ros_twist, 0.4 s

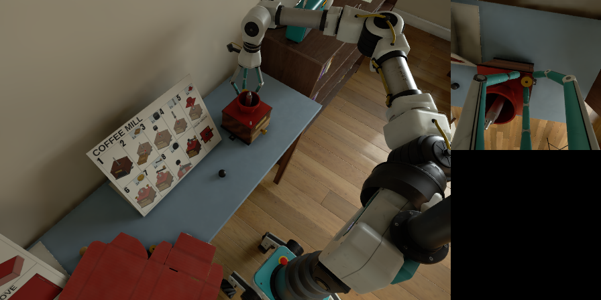R 633 -290 123, 0 5 -100, -26 -96 -5, 35, tips 0 -22 199, 20 12 199, -22 14 199. Base. Camera 150 319 919, 36 -39 -85, -70 -72 3

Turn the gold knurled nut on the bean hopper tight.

twist: {linear: {x: -0.004, y: -0.004, z: 0.003}, angular: {x: -0.07, y: -0.01, z: 0.18}}
gripper: {position: 0.034}
thumb: {thumb_x: 0.000, thumb_y: 0.000, thumb_z: 0.000}
index: {index_x: 0.000, index_y: 0.000, index_z: 0.000}
middle: {middle_x: 0.006, middle_y: -0.005, middle_z: 0.000}
cmd_vel: {linear: {x: 0.000, y: 0.000}, angular: {z: 0.000}}
